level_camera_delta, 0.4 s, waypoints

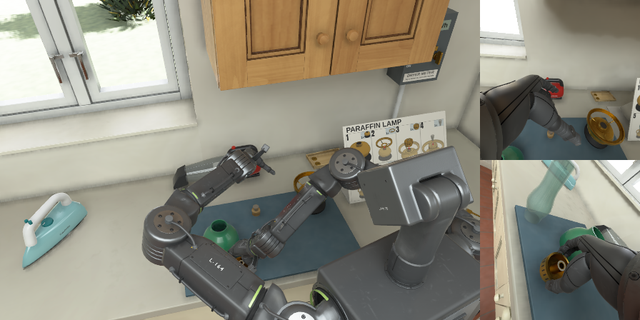R -44 974 666, 0 100 0, -80 0 59, 49, tips 12 9 104, 20 70 105, 5 71 105, -8 34 51, -18 33 46. L 40 723 864, 63 70 32, 46 0 -89, 60, tips 13 11 103, 13 -88 104, 6 -36 63, -8 -33 56, -18 -33 50. Base. Camera 1030, -3 63 77, 100 5 0

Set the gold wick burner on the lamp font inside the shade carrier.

R558416565500508500485t502522497i499488499m500489498r500500498l500501498 L501500500500500500500t500500500i500499500m500500500r500500500l500500500 B500500500
